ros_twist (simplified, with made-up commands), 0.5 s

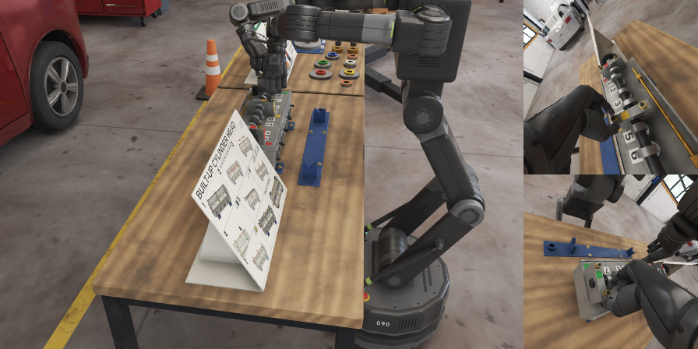R 531 -140 189, 0 2 -100, -76 65 1, 8, tips 15 31 124, 15 63 126, 6 43 74, -10 40 66, -21 39 59. L 460 52 190, 0 0 -100, 9 -100 0, 8, tips 15 -31 124, 15 -63 125, 6 -43 74, -10 -40 66, -22 -40 59. Base. Camera 190 1529 860, 17 -82 -55, -98 -19 -1

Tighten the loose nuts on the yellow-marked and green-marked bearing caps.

right_twist: {linear: {x: -0.002, y: 0.000, z: 0.002}, angular: {x: 0.00, y: 0.00, z: 0.07}}
right_gripper: {position: 0.006}
right_thumb: {thumb_x: -0.002, thumb_y: 0.001, thumb_z: 0.002}
right_index: {index_x: -0.001, index_y: -0.006, index_z: 0.000}
right_middle: {middle_x: 0.000, middle_y: 0.000, middle_z: 0.000}
right_ring: {ring_x: 0.000, ring_y: 0.000, ring_z: 0.000}
right_little: {little_x: 0.000, little_y: 0.000, little_z: 0.000}
left_twist: {linear: {x: -0.002, y: 0.000, z: 0.001}, angular: {x: 0.00, y: 0.00, z: 0.06}}
left_gripper: {position: 0.006}
left_thumb: {thumb_x: 0.000, thumb_y: -0.004, thumb_z: 0.000}
left_index: {index_x: -0.001, index_y: 0.004, index_z: 0.000}
left_middle: {middle_x: 0.000, middle_y: 0.000, middle_z: 0.000}
left_ring: {ring_x: 0.000, ring_y: 0.000, ring_z: 0.000}
left_little: {little_x: 0.000, little_y: 0.000, little_z: 0.000}
cmd_vel: {linear: {x: 0.000, y: 0.000}, angular: {z: 0.000}}
